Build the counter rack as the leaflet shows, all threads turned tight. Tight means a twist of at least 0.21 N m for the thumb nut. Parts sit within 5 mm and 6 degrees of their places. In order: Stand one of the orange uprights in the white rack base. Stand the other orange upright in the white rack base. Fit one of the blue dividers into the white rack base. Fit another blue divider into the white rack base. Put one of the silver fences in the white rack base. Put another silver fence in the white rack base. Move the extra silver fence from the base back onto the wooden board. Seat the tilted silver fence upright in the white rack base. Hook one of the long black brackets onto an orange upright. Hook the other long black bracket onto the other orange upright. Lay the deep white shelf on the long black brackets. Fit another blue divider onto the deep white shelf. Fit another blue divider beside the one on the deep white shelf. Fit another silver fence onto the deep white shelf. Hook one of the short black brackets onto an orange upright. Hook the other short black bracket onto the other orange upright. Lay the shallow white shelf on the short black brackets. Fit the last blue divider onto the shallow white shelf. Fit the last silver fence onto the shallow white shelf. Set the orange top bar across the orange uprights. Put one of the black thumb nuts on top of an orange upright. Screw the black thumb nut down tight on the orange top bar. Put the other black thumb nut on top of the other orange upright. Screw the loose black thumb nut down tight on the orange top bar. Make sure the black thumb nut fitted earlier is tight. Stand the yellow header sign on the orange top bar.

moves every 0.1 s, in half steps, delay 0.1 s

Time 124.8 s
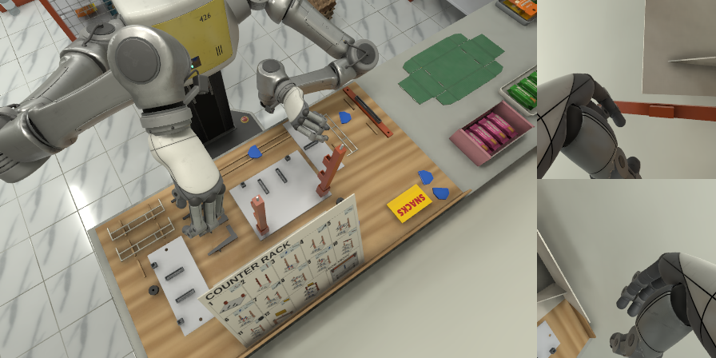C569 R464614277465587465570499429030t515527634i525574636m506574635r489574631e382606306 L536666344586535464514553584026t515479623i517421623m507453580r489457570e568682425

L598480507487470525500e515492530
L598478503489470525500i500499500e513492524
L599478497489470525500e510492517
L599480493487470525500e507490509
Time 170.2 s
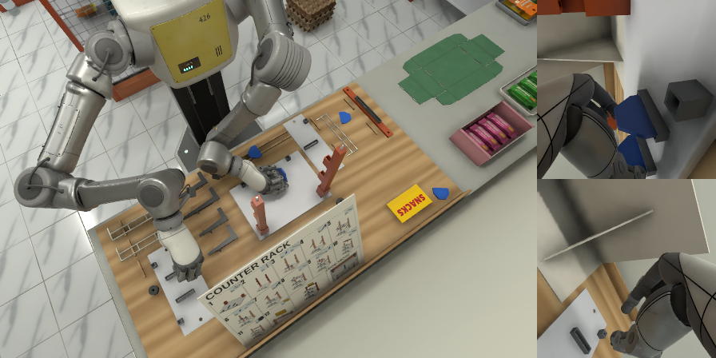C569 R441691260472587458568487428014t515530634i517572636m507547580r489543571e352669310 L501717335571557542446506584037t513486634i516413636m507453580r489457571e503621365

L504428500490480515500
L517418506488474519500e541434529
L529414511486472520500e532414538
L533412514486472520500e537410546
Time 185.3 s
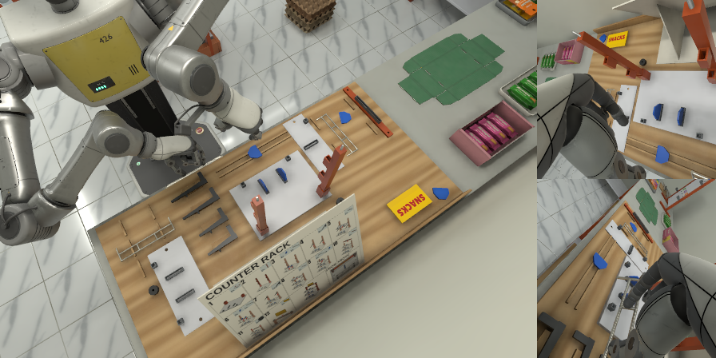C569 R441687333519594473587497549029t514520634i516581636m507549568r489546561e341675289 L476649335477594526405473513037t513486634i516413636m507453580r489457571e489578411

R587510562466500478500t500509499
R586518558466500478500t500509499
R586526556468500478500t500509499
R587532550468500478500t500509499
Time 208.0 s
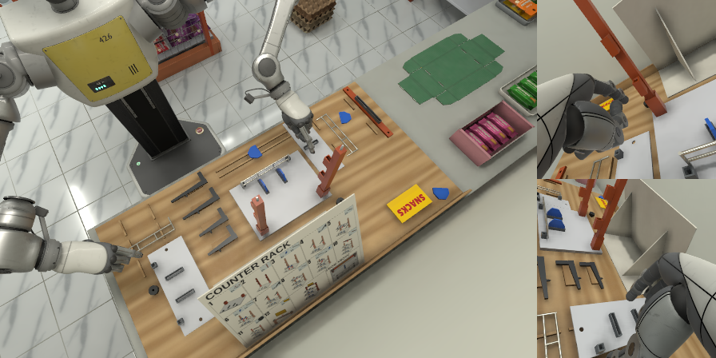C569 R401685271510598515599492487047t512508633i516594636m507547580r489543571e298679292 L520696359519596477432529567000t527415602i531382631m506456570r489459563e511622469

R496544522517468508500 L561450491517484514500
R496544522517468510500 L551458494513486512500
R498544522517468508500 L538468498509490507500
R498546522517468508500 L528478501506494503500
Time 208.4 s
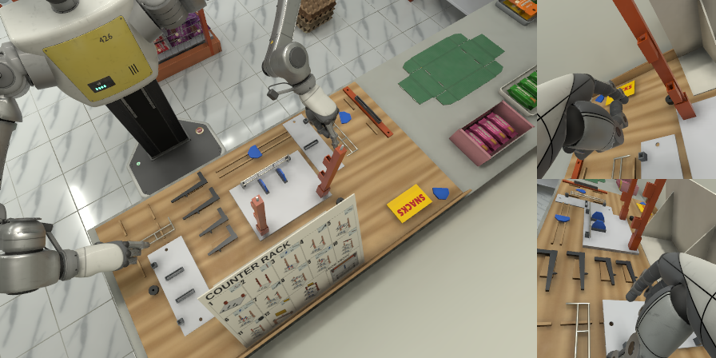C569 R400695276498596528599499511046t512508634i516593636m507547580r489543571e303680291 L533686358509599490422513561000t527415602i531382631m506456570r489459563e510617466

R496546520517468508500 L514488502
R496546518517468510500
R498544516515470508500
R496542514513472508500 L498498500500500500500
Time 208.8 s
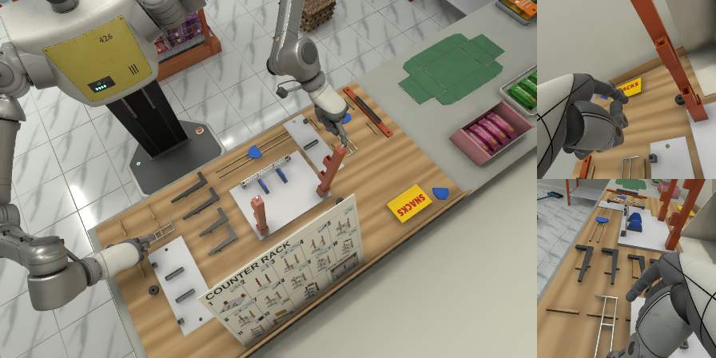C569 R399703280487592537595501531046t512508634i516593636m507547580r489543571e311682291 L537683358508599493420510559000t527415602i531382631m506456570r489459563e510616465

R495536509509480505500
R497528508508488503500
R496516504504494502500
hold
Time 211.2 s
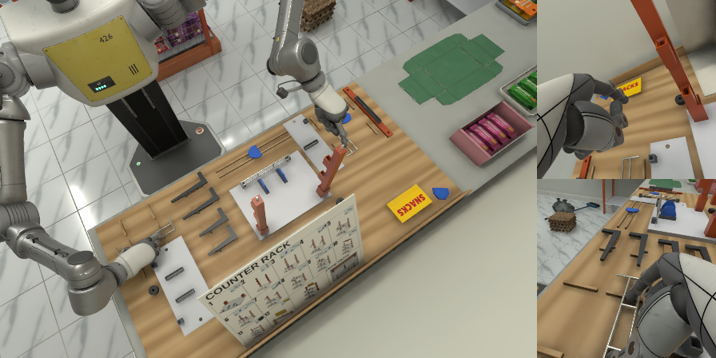C569 R398722285476587543587500549045t512509634i516593636m507547580r489543571e316689294 L537684358508599493420510559000t527415602i531382631m506456570r489459563e510616465

Ri500496500
Rt500496500i500496500
Rt500501500i500497500
Rt500506500i500494500m500500498r500500498
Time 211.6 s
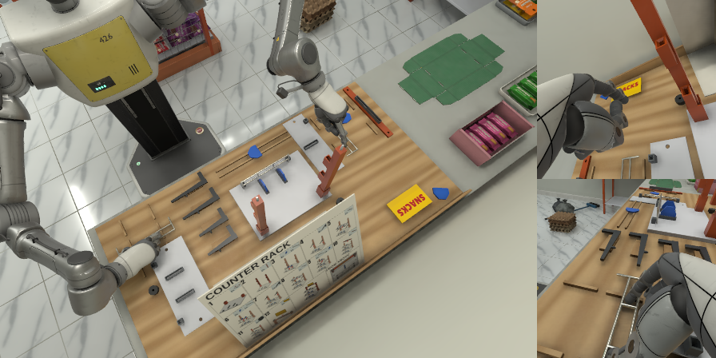C569 R398722285476587543587500549041t512510634i516588636m507547580r489543571e316689294 L537684358508599493420510559000t527415602i531382631m506456570r489459563e510616465

Rt501512499i501490499m500500496r500500497
Rt500510499r500500497
Rt500509499m500500497r500500497
R498500502t500506500i500495500m500500497r500500497
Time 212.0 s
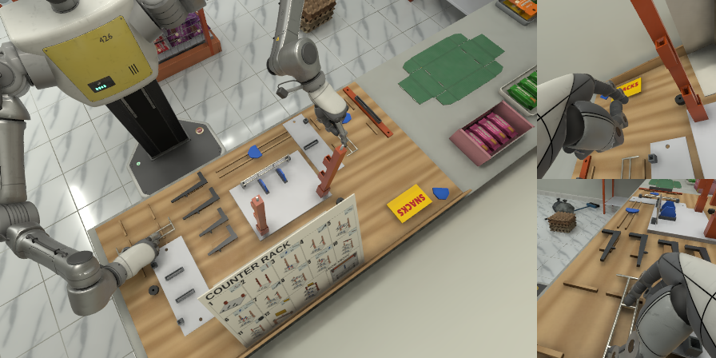C569 R398722285476587543587500549036t513514634i517585635m507547577r489543568e316689294 L537683358508599493420511559000t527415602i531382631m506456570r489459563e510616465

Rt500507500i499495500m500500497r500500497
Rt500506500m500500497r500501498
Rt500507499i500493499
R496502502
Rt500508499
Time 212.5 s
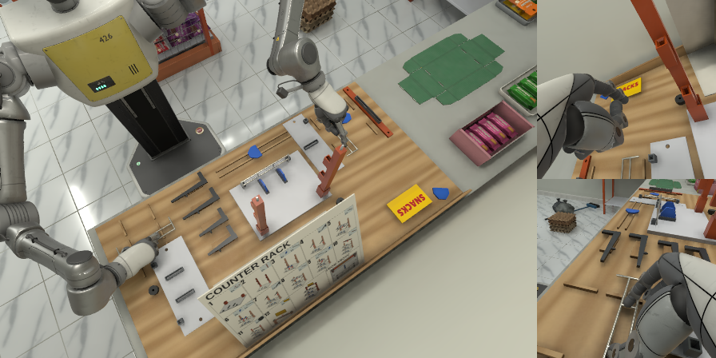C569 R398722285476587543587500549033t513516634i517582636m507547573r489544565e316689294 L537684358508599493420510559000t527415602i531382631m506456570r489459563e510616465

Rt500508500i500492499m500500499r500501499
Rt500508500i500491499m500501498r500501498
Rt500507499i501490498m500501497r500501498
Rt500507499r500501498
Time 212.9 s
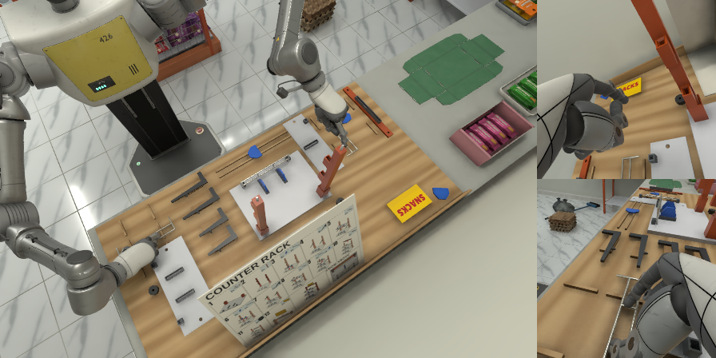C569 R398721285476587543587500549028t514521634i517582635m507548571r489545564e316689294 L537684358508599493420510559000t527415602i531382631m506456570r489459563e510616465

Rt500507499m500500498r500501498
R498494502t500507499
R498482502t500507499
R502466504496502500500t500507499r500500499
R511456511488504503500t500508499m500501499
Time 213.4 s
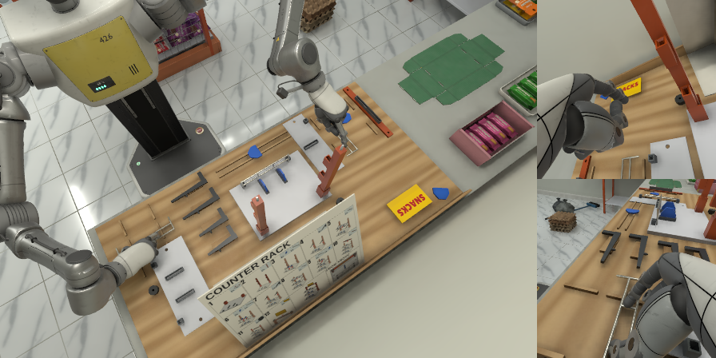C569 R398721285475587543587500549029t514520634i517581635m507548569r489546561e316689293 L537684358508599493420510559000t527415602i531382631m506456570r489459563e510616465

R526450523477506507500t500508499
R541448533471508509500t500508499
R552450540467510510500t500508499
R557454545467510510500t500508499
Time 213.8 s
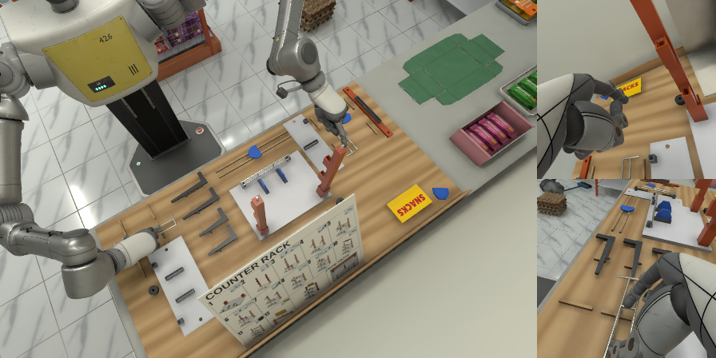C569 R402712288473591533588509546029t514520634i517581635m507549568r489546560e317684291 L537683358508599493420511559000t527415602i531382631m506456570r489459563e510616465

R559456545465510510500t500508499
R559458545465510510500t500508499
R559460547465508510500t500508499
R559462547465508510500t500508499
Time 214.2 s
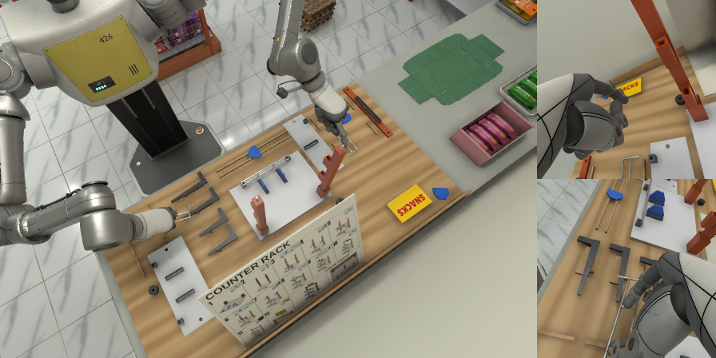C569 R414703296467594511590527534029t513519634i517581635m507549568r489546560e329677288 L537684358508599493420510559000t527415602i531382631m506456570r489459563e510616465

R559466547465508504500t500508499e573440494
R559468547466502494500t500508499e561444497
R557470549465498486500t500508499
R557476551466496482500t500508499
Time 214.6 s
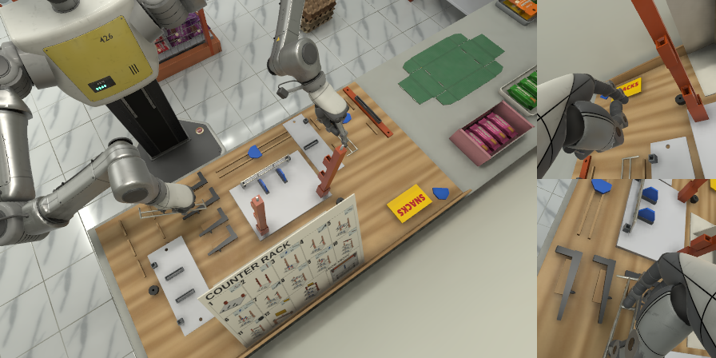C569 R429695305463592486590539519029t513519634i517581635m507549568r489546560e344666287 L538684358508599493420510559000t527415602i531382631m506456570r489459563e510615465

R559480549466494480500t500508499
R561484549466494480500t500508499i500491499
R561490551466496482500t500508499
R561496551466496482500t500509499
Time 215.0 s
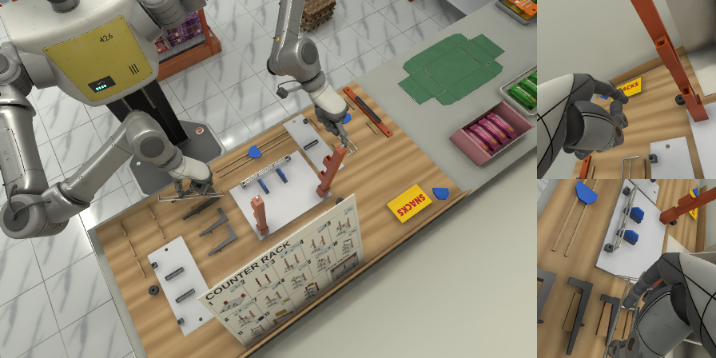C569 R442690315476589462594531514029t513519634i517581635m507549568r489546560e357663291 L537684358508599493420510559000t527415602i531382631m506456570r489459563e510615465

R561500549468494480500t500509499
R561504549470490480500t500509499
R559508547474484479500t500508499
R559514547478478477500t500508499
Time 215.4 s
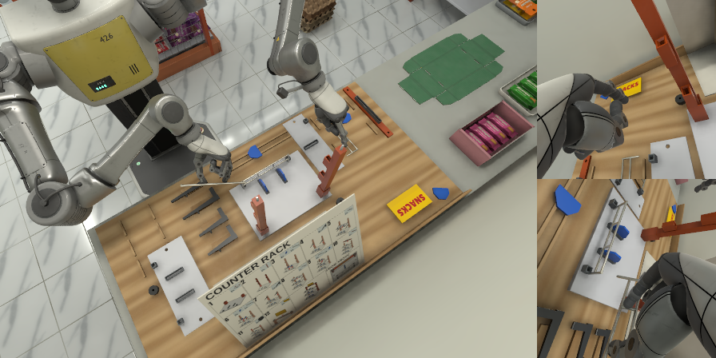C569 R455690323487582444597523511029t513519634i516581635m507549568r489546560e371662297 L538684358508599493420510559000t527415602i531382631m506456570r489459563e510615465

R557518545480474478500t500508499
R555520545482472478500t500509499
R556524543482472478500t500509499
R556528543482472478500t500509499
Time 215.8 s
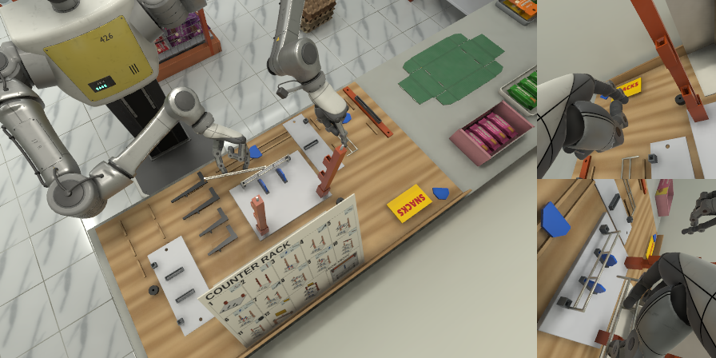C569 R471693334512570430596509526029t513519634i516580635m507549568r489546560e377665302 L537684358508599493420510559000t527415602i531382631m506456570r489459563e510615465

R554530540484472478500t500509499e512524517
R550534538484472478500t500509499
R541538529486476480500t500509499
R530542522488480483500t500509499
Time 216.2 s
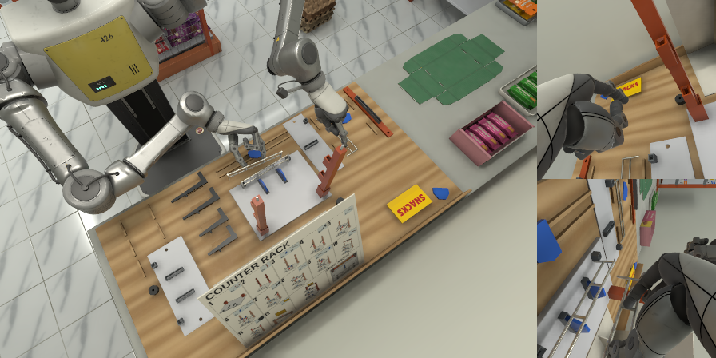C569 R484699343536558427590499544029t513519634i516580635m507549568r489546560e381670307 L537684358508599493420510559000t527415602i531382631m506456570r489459563e510616465

R517542510491486489500t500509499
R506538503t500509499
R498526500500498498500t500509499
R496512500t500509499
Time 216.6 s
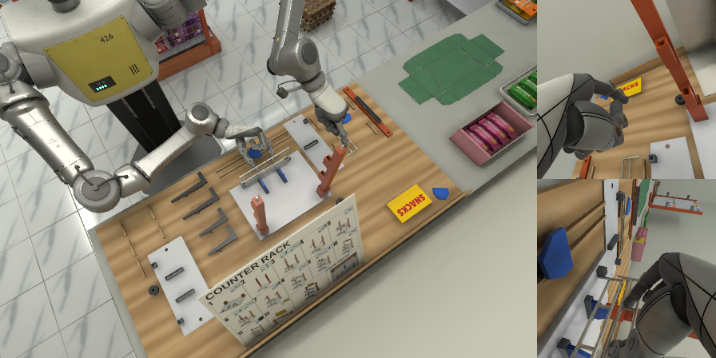C569 R489707346548549427585495553029t513519634i516580635m507549568r489546560e380677310 L537684358508599493420510559000t527415602i531382631m506456570r489459563e510616465

Rt500509498
R498498500t500509498
Rt500509498
Rt500509499
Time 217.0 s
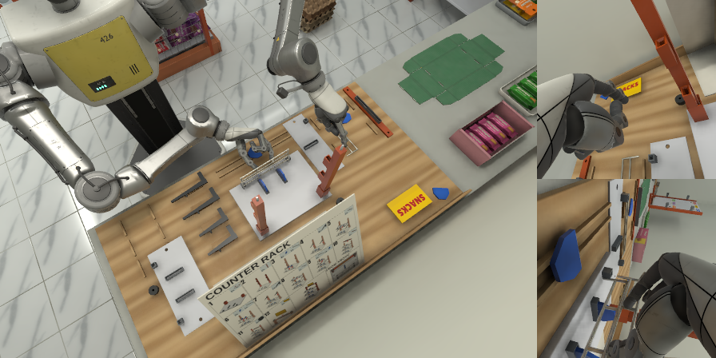C569 R489709346548549428585494553029t513519634i516580635m507549568r489546560e379679310 L537684358508599493420510559000t527415602i531382631m506456570r489459563e510616465

Rt500509499
R496496500t500509499
Rt500509499
Rt500509499
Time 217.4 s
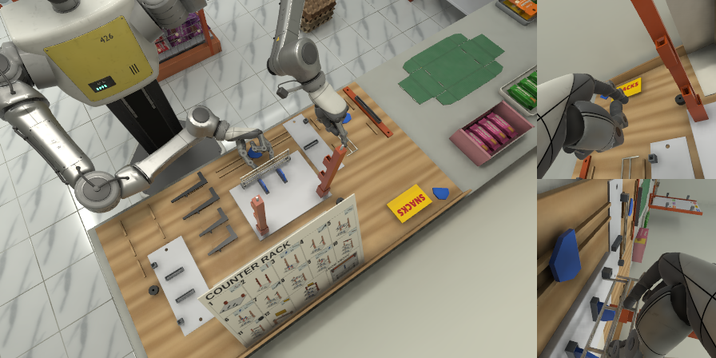C569 R489709346548549428585494553029t513519634i516580635m507549568r489546560e379678310 L537684358508599493420510559000t527415602i531382631m506456570r489459563e510616465

Rt500509499
Rt500509499
Rt500509499
R498502502504500502500t500509499
R498504504509500507500t500509499e504490498
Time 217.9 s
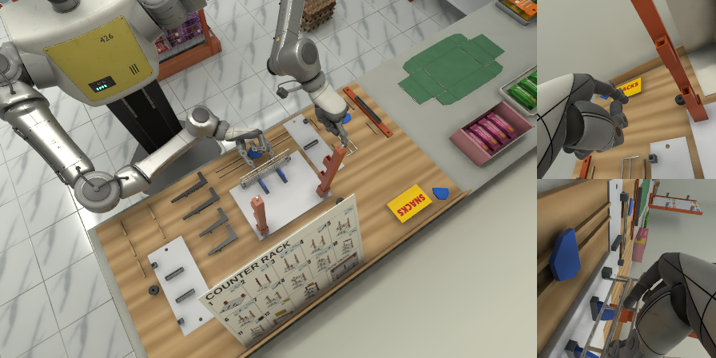C569 R489709346548550428585494553029t513519634i516580635m507549568r489546560e379678310 L537684358508599493420510559000t527415602i531382631m506456570r489459563e510616465

R498506504511500507500t500509499
R498506502t500509499
R498508500t500509499
R498510500t500509498
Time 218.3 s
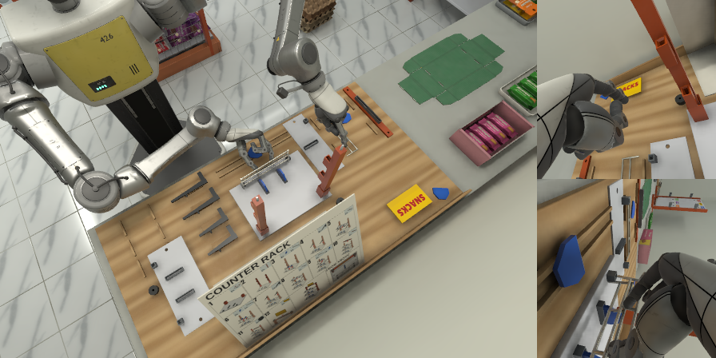C569 R489711346546556431585495552029t513519634i516580635m507549568r489546560e379678309 L537684358508599493420510559000t527415602i531382631m506456570r489459563e510616465

R498510502t500509498
R498510502t500509499
R496508500t500508499
R496508500t500508499
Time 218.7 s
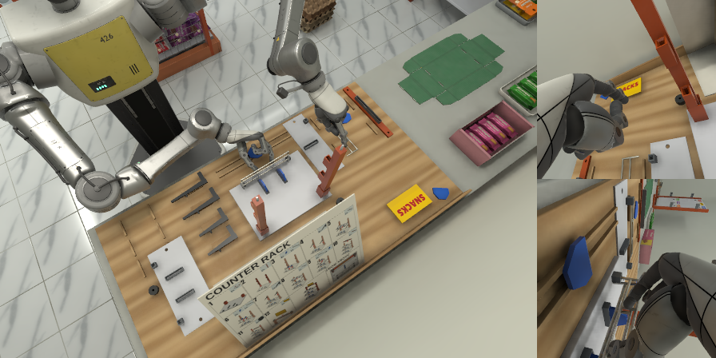C569 R489714346546556431585495552029t513519634i516580635m507549568r489546560e379679310 L537684358508599493420510559000t527415602i531382631m506456570r489459563e510616465

R498506500t500508499
Rt500508499
Rt500508499
Rt500508499
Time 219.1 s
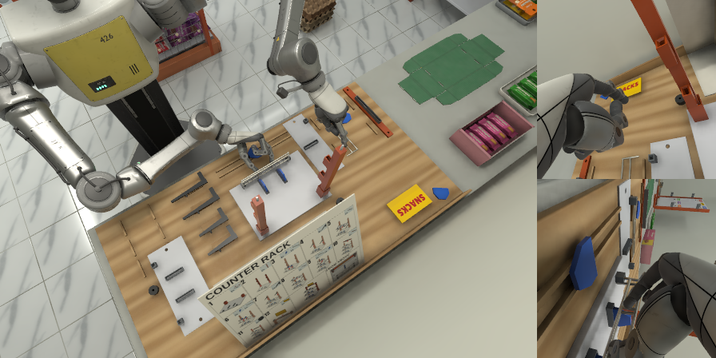C569 R489715346546555431585495552029t513520634i516581635m507549568r489546560e379680310 L537684358508599493420510559000t527415602i531382631m506456570r489459563e510616465

Rt500508499
Rt500506499i501493499m500499501r500500501
Rt499499500i500502500m500499505r500498505
Rt498490500i500511500m500498508r500499506
Rt498487500i500515500m500500507r500497508
Rt498488500m500500507r500499506
Rm500500505r500499505
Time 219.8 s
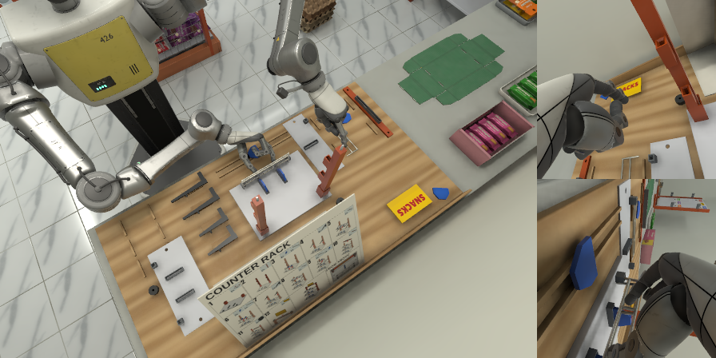C569 R489715346546555431585495552036t513515634i516587635m507547574r489545565e379680310 L537684358508599493420510559000t527415602i531382631m506456570r489459563e510616465

hold
hold
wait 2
Rt500502500i499496500
Rt501503500i500494500
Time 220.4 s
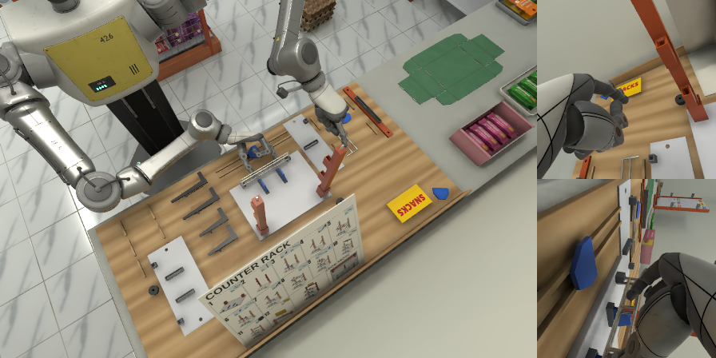C569 R489715346546556431585495552050t511506634i517596635m507547580r489543571e379680310 L537684358508599493420510559000t527415602i531382631m506456570r489459563e510616465

hold
Rt500503500i500495500
Rt501503500i500495500
Ri500495500
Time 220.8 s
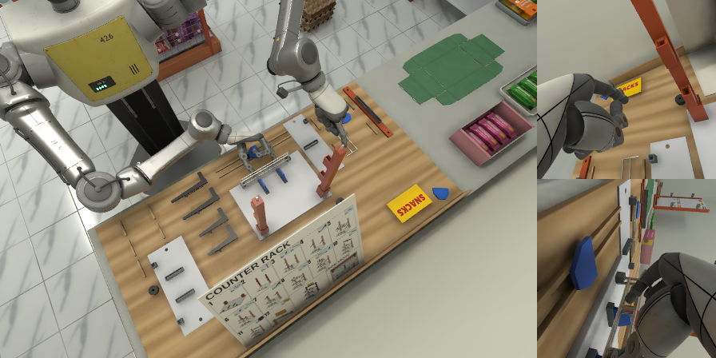C569 R489715346546556431585495552044t512509634i516589635m507547580r489543571e379680310 L537684358508599493420510559000t527415602i531382631m506456570r489459563e510616465

Rt500502500i500495500
Rt501502500i500495500
Ri500495500
Rt500502500i500495500
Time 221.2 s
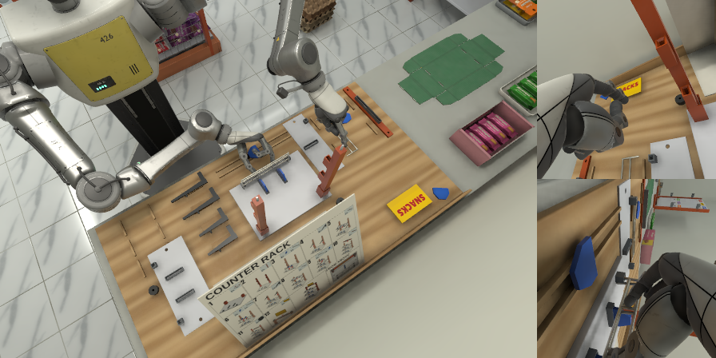C569 R489715346546556431585495552038t512511634i516583635m507547580r489543571e379680310 L537684358508599493420510559000t527415602i531382631m506456570r489459563e510616465

Rt501503500i500495500
Ri500501500
Rt501503500i500501500
Rt501504500
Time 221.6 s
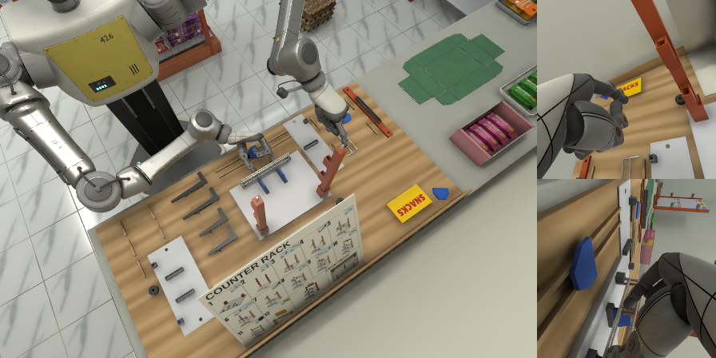C569 R489715346546556431585495552034t513514634i516580636m507547580r489543571e379680310 L537684358508599493420510559000t527415602i531382631m506456570r489459563e510616465

Rt501504500
Rt501504500
Rt501504500
Rt501504500
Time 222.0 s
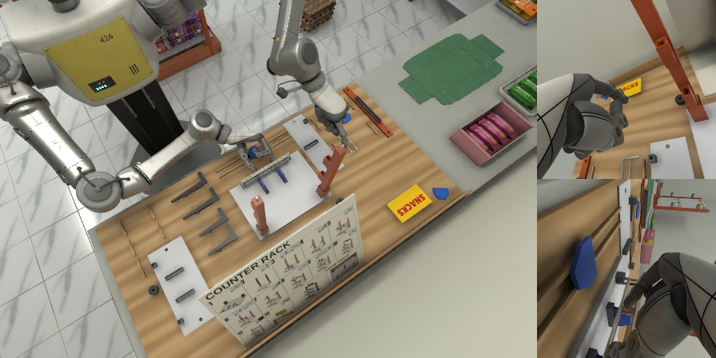C569 R489715346546556431585495552030t513518634i516581636m507547580r489543571e379680310 L537684358508599493420510559000t527415602i531382631m506456570r489459563e510616465

Rt501504500
Rt501504500
Ri500495499
Rt501507499i501491499m500500498r500500497
Rt500511498i501487498m500500496
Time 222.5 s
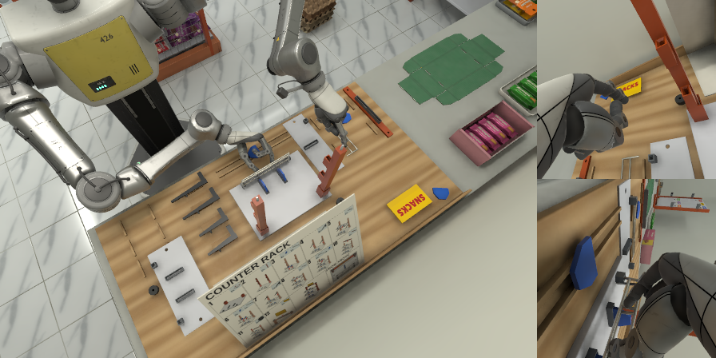C569 R489715346546556431585495552027t514521634i516582636m507547580r489543571e379680310 L537684358508599493420510559000t527415602i531382631m506456570r489459563e510616465

Rt501511498r500500497
Rt501511498m500500497r500500497
Rt501511498m500500497r500500497
Rt501512498m500500497r500500497
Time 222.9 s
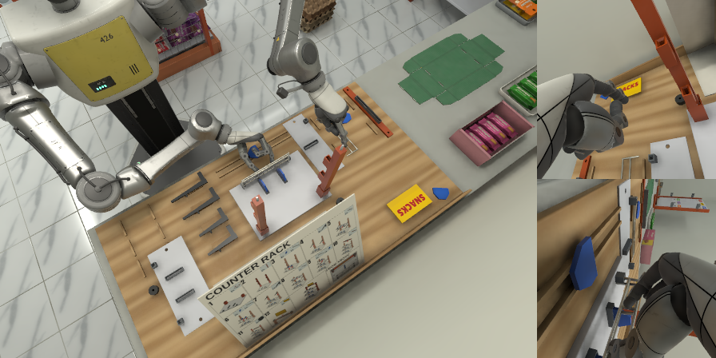C569 R489715346546555431585495552028t514521634i516581636m507547576r489543568e379680310 L537684358508599493420510559000t527415602i531382631m506456570r489459563e510616465

Rt501512498m500500497r500501497
Rt501512498m500500497r500501497
R496492502t501512498m500500497r500501497
R496478502t501512498m500500497r500501497
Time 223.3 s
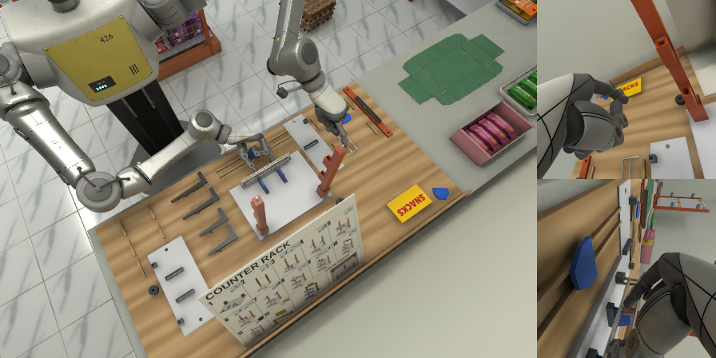C569 R489715346546556431585495552028t514520634i516581636m507547572r489544564e379680310 L537684358508599493420510559000t527415602i531382631m506456570r489459563e510616465

R493460509t501512498m500501497
R486448520t501512498r500501499e511470493
R481450528t501512498r500502499
R480458530t501512498
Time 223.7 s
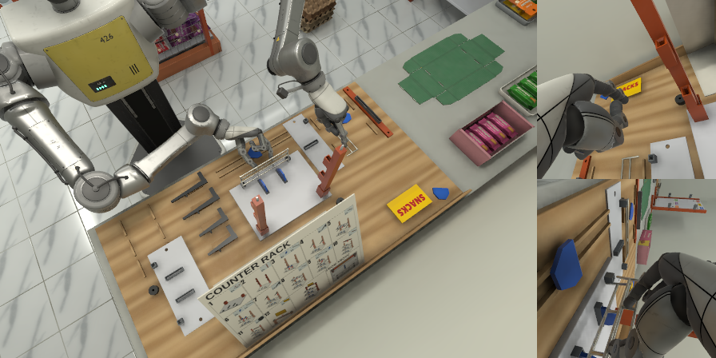C569 R488708348546556431585494553028t514520634i516581636m507548568r489545561e380677309 L537684358508599493420510559000t527415602i531382631m506456570r489459563e510616465

R483474524t501512498
Rt501512498
R496496502t501512498
Rt501512498
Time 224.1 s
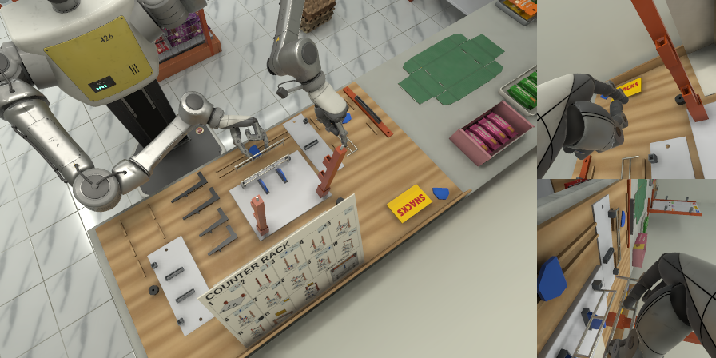C569 R485702353546556431585495553028t514520634i516581636m507548568r489547560e382674310 L537684358508599493420510559000t527415602i531382631m506456570r489459563e510616465

Rt501512498
R498490502t501512498
R498478502t501512498
R491468495504500502500t501512498
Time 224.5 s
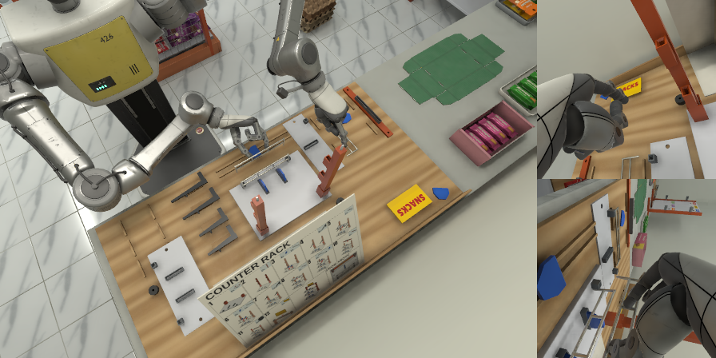C569 R485701353546555431585495552028t514520634i516581636m507548568r489547560e382674309 L537684358508599493420510559000t527415602i531382631m506456570r489459563e510616465

R478464483509500507500t501512498
R463468472517498510500t501512498
R448478458523500513500t501512498e449474452
R435488448526500517500t501512498
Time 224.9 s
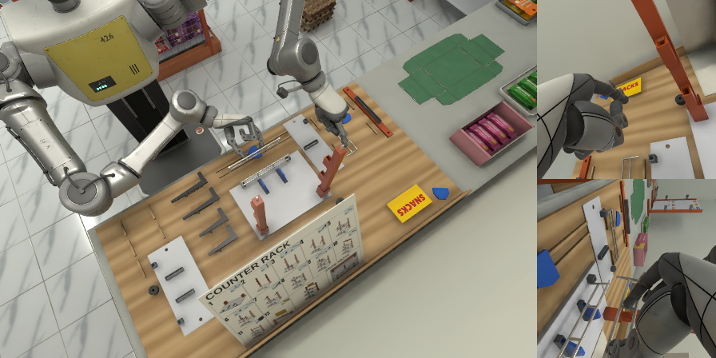C569 R480695349543564437585495553028t514520634i516581636m507548568r489547560e378670305 L537684358508599493420510559000t527415602i531382631m506456570r489459563e510616465

R428494441530500520500t501512498
R425498437532500520500t501512498
R423502435532500520500t501512498
R421506435534500522500t501512498
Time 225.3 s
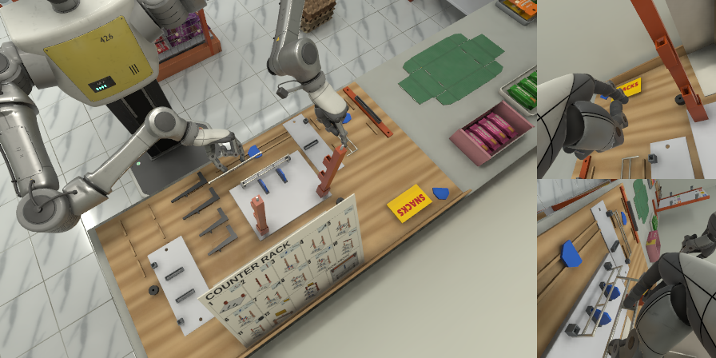C569 R465696337534581452585495552028t514520634i516581636m507548568r489547560e361665293 L537684358508599493420510559000t527415602i531382631m506456570r489459563e510616465

R421506435534500522500t501512498
R423508435534502522500t501512498e405456467
R423508435534502522500t501512498e408450473
R423510433534500522500t501512498
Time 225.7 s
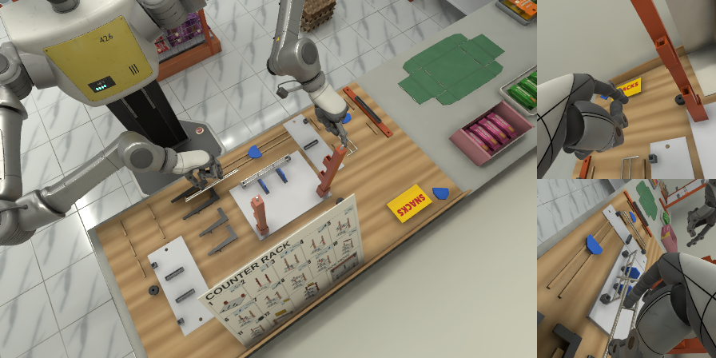C569 R450698325522593471586495551028t514520634i516581636m507548568r489547560e341658285 L537684358508599493420510559000t527415602i531382631m506456570r489459563e510616465

R423510433532500522500t501512498
R423508433532500522500t501512498
R423510433534500522500t501512498
R423510433534500522500t501512498
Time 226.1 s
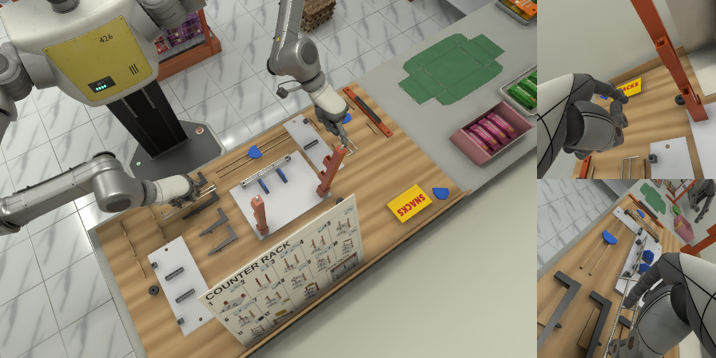C569 R431701311505600497587497550028t514520634i516581636m507548568r489547560e323649282 L537684358508599493420510559000t527415602i531382631m506456570r489459563e510616465

R423512433534500522500t501512498
R423514433534500522500t501512498
R423518435534500522500t501512498
R427522437532500522500t501512498
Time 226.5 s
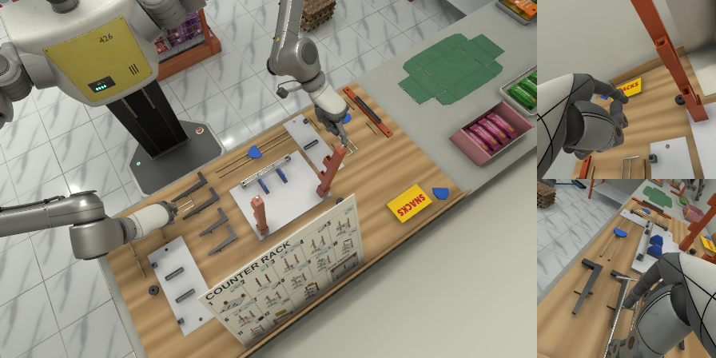C569 R415704298491597521587498549028t514520634i516581636m507548568r489547560e313648282 L537684358508599493420510559000t527415602i531382631m506456570r489459563e510616465

R429526438532500522500t501512498
R436532446528500519500t501512498
R450540458524500517500t501512498e520524500
R469542474517498512500t501512498
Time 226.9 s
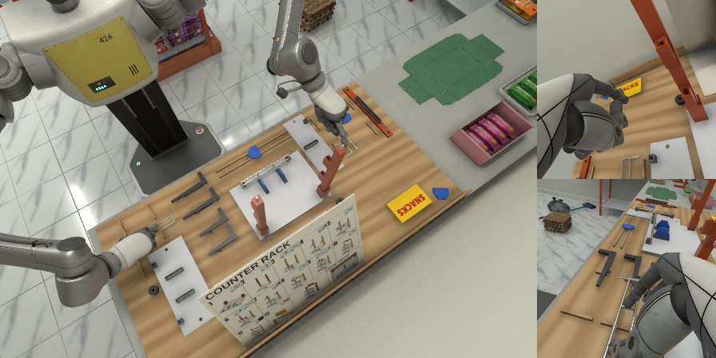C569 R401709287478588541587499549028t514520634i516581636m507548568r489547560e310653283 L537684358508599493420511559000t527415602i531382631m506456570r489459563e510616465

R487538488507498507500t501512498
R494526497t501512498
R498512502t501512498
Rt501512498
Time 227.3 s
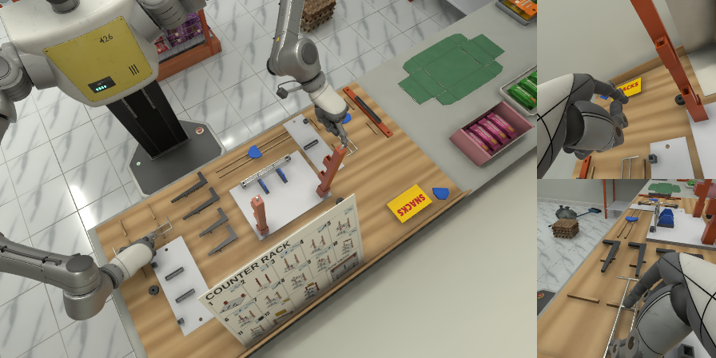C569 R398716285474585546587499549028t514520634i516581636m507548568r489547560e313657283 L537684358508599493420510559000t527415602i531382631m506456570r489459563e510616465

Rt501512498
Rt501512498
R498500500t501512498
R498506500t501512498
R498510502502500500500t501512498
R498510502t501512498
